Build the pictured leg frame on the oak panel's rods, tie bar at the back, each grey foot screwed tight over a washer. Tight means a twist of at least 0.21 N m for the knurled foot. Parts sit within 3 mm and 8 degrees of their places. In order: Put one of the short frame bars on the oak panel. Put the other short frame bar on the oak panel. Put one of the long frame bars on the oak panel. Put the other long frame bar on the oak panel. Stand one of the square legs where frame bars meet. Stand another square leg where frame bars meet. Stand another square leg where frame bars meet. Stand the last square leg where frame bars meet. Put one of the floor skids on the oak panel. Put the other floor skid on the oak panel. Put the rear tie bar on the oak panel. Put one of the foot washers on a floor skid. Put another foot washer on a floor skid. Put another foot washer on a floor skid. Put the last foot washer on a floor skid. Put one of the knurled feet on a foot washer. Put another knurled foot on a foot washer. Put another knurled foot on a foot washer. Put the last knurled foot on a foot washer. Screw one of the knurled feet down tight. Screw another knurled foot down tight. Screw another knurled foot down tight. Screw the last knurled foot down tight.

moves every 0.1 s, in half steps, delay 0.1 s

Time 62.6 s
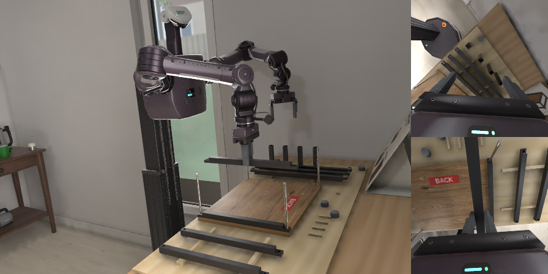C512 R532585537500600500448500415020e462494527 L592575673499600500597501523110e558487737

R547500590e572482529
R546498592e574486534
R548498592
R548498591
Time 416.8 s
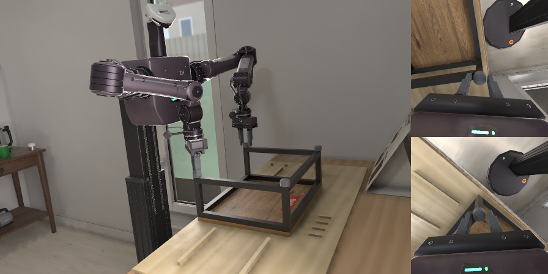C512 R484593543500600500458500591036e430501499 L539594632500600500417500556036e554496698

R497498501500398500500 L499500502500396500500
R497500501500398500500 L497500501500396500500
R499498502500398500500 L497498501501398498500e503502499
R499498502500396500500 L497498501501398498500
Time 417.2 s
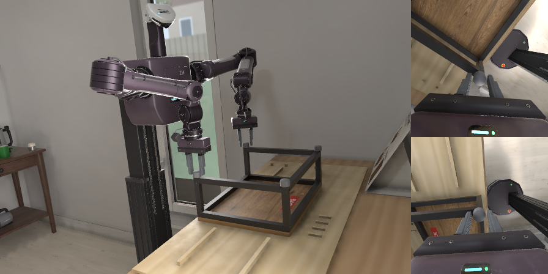C512 R484593543500600501406499535036e430501499 L539594632499600500402500480036e554497698

R497500501500396500500e504490500 L497498501500398500500
R497500501500398500500 L499500502500398500500
R497498501500398500500 L499500502501398498500e503502499
R499498502501398498500 L497498501501398498500
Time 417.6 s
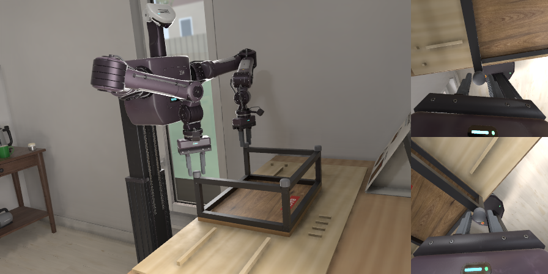C512 R484593543499600500409499458036e431499499 L539594632500600500444500417036e554499699

R497498501501398498500e505490504 L498498499500398500500
R497500501500398500500 L497498501500398500500
R497498501500398500500 L499498502500398500500e500504500
R497498501500398500500 L499500502500398500500
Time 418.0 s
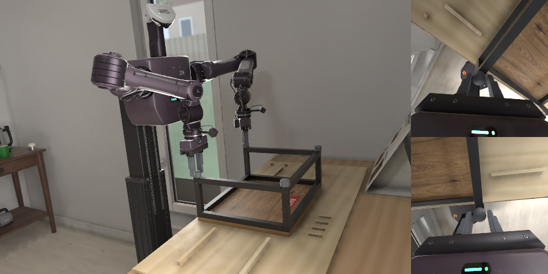C512 R484593543499600500465500406036e432497500 L539593632500600500519500402036e554500699

R499498502500398500500 L497500501500398500500
R500500500500398500500e505490503 L497498501500398500500e503502497
R498500499501398498500 L499498502500396500500
R497498501501396498500 L497498501500396500500
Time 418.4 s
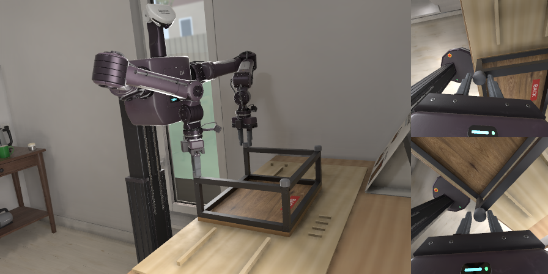C512 R485593542499600500541500409036e432496500 L539594632500600500583500444036e554501700

R497498503500404500500e505490503 L497500501500404500500
R499498502500442500500 L497500501500442500500
R499500502500480500500
R497500501 L499498502500498500500
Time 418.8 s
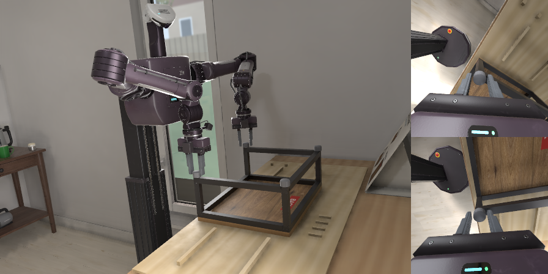C512 R484593543500600500583500445036e432495500 L539594632500600500600500496036e554503700

R497498501500500500464 L497498501500500500464
hold
hold
hold
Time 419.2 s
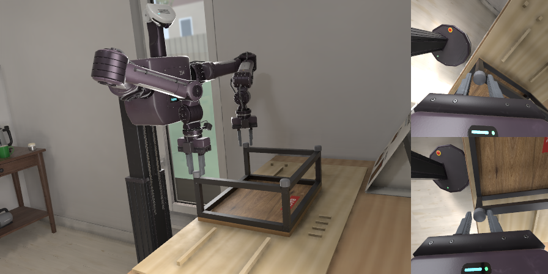C512 R484593543500600500584500445036e432495500 L539594632500600500600500497028e554503700

hold
hold
R497500501500508500500 L497500501500508500500
R497500501500546500500 L497500501500544500500
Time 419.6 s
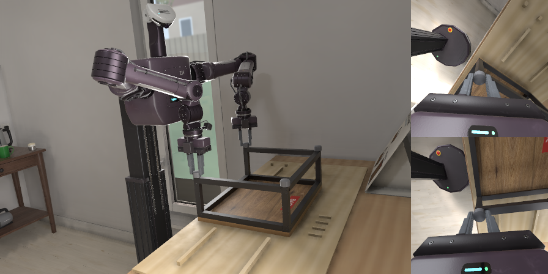C512 R484593543500600500582500443028e432495500 L539594632500600500600500494028e554503700

R497500501500584500500 L497500501500582500500e502490492
R497500501500602500500 L497500501500598500500
R497500501500604500500e501504498 L497500501500600500500
R497500501500604500500 L499500502500602500500
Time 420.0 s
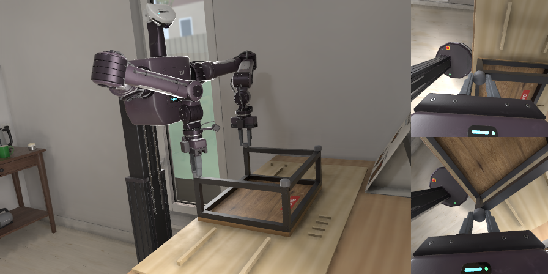C512 R484593542500600500525500403028e432496500 L539594632500600500573500432028e554501700

R497500503500606500500 L499500502500602500500
R497500503500606500500 L499500502500602500500e501492494
R497500503500604500500e505504503 L499498502500602500500
R497500503500604500500 L500498500500602500500
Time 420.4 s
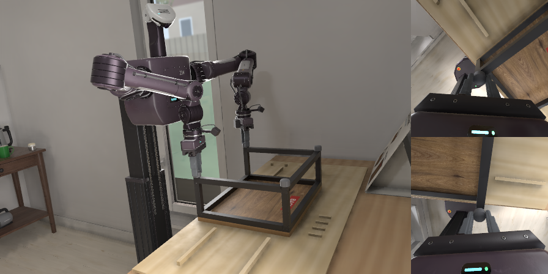C512 R484593542500600500448500415028e431498500 L539594632500600500504500400028e554499699

R497500503500606500500 L500498500500602500500
R498500504500606500500 L500498500500602500500
R498500504500604500500e504502500 L498498499498602499500e501490494
R498500504500606500500 L498498499498602499500
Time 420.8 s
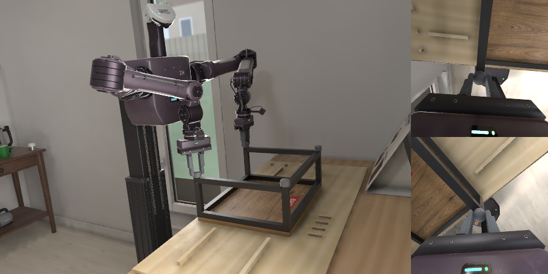C512 R484593542500600500402500479028e430500499 L539594632500600501433500426028e554498699

R498498504500606500500 L498498499498604499500
R498498504502606501500 L498498499500604500500
R500498504502604501500e504502500 L498498499500602500500e501490494
R500498504500604500500 L498498499497604501500
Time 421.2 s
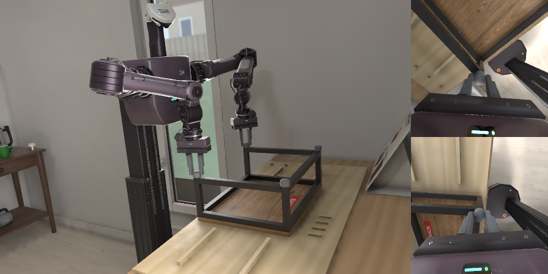C512 R484593542500600500417500555028e430501499 L539594632500600501400500494028e554497698

R500498504500602500500 L498498499497602501500
R500498504500582500500 L497498501500582500500e502490492
R500498504500560500500 L498498504500560500500
R501498503501550498500 L498498504500550500500
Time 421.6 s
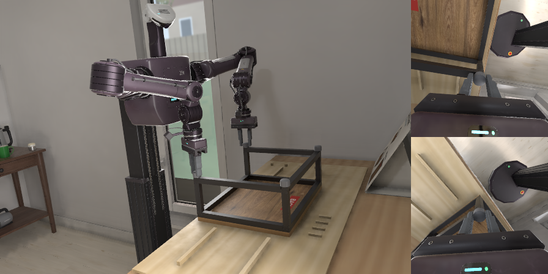C512 R484593542500600500463500593028e430502499 L539594632500600500415500552029e554496698

R499498502501546498500e501498503 L499498502500544500500
R499498502500530500500 L499498502500528500500
hold
R498498504500506500500
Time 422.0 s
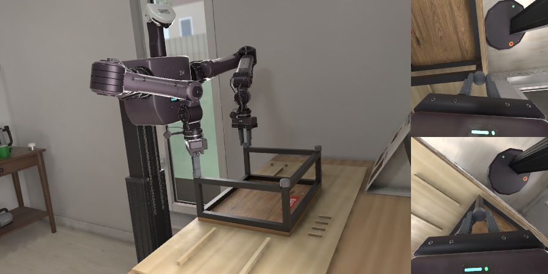C512 R484593542500600500482500598029e430502499 L539594632500600500427500568027e554495698

hold
hold
L499498502500516500500
L499498502500532500500
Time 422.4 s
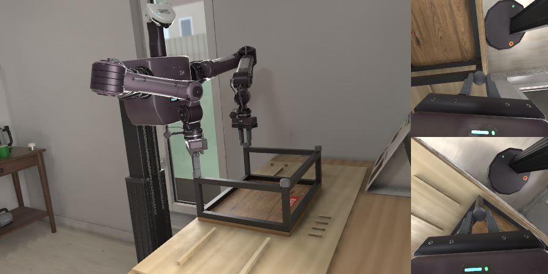C512 R484593542500600500483500599029e430502499 L539594632500600500429500571028e554495698

L499498502500538500500
L499500502498536499500
L497500501498524499500
hold
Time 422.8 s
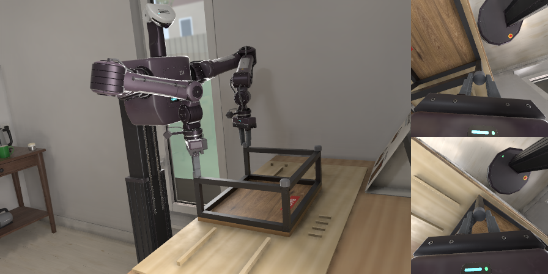C512 R484593542500600500483500599029e430502499 L539594632500600500446500584028e554495698

hold
R497498503502502501512 L499498502500504500511
hold
hold
hold
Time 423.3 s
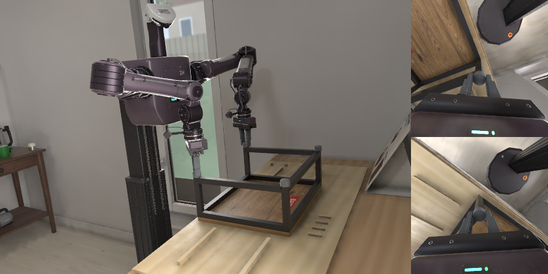C512 R484593542500600500484500599031e430502499 L539594632500600500447500585029e554495698

hold
L497500501
R500498500 L498498499
R500488500e500486500 L500488500
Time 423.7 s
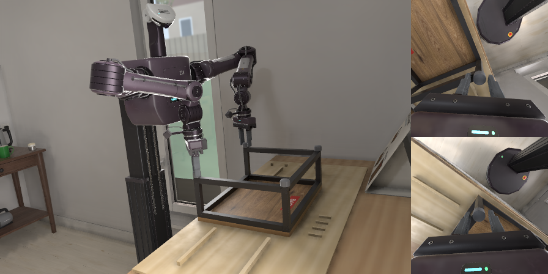C512 R484593543500600501484499599041e430502499 L539593632500600500448500585039e554495698

R501472498e500470504 L504474500500498500500
R502458496e495466506 L511460501500496500500e492480507
R504448491500500500520e490460507 L517450501500494500520e489476510
R508436482e486448511 L527438499500490500500
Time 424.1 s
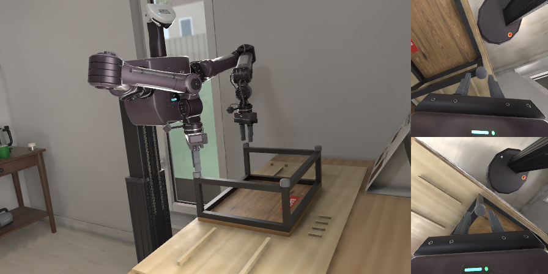C512 R485585541500600501484499599041e428495500 L541585632500600500445500584039e552491700

R514430475e485450513 L534432498500488500500
R514438474e490460513 L532438497500490500500e487470505
R514452475e495468511 L528450497500492500500e487464499
R512468479e499480506 L521464498501492498500
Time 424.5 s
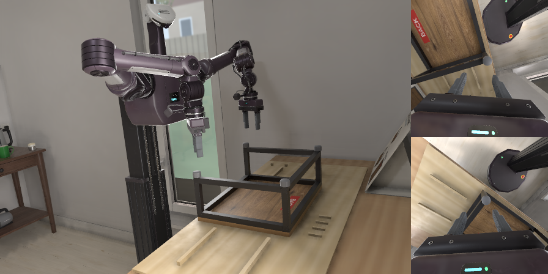C512 R489572536500600501484499599061e424485503 L549572631500600500439500579059e549485703

R508480484e502486505 L513478500
R504490491e504494502 L506488501500498500500
hold
hold
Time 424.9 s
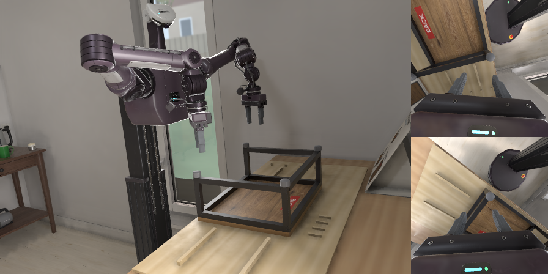C512 R490569533500600501484499599061e424484503 L551569631500600500437500578059e548484703

hold
hold
hold
hold
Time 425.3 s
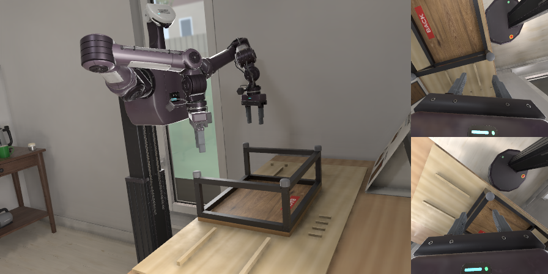C512 R490569533500600501484499599061e424484503 L551569631500600500437500578059e548484703

hold
hold
hold
hold
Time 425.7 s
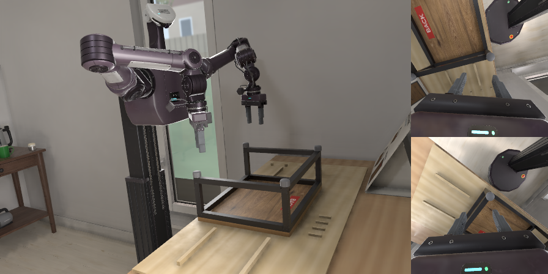C512 R490569533500600501484499599061e424484503 L551569631500600500437500578059e548484703

done
